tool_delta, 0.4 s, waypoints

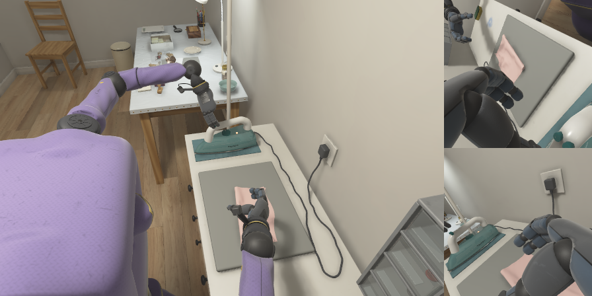R 56 636 491, -52 50 69, 80 0 60, 70, tips 17 -3 106, 26 83 107, 7 83 107. L -42 625 894, 38 89 27, -23 -19 95, 61, tips 17 -2 106, 26 -78 107, 7 -78 107. Camera 1652, -1 66 75, 100 1 0

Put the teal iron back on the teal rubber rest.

R500500500500500499499t500500500i500500500m500500500 L499501499500500500501t500501500
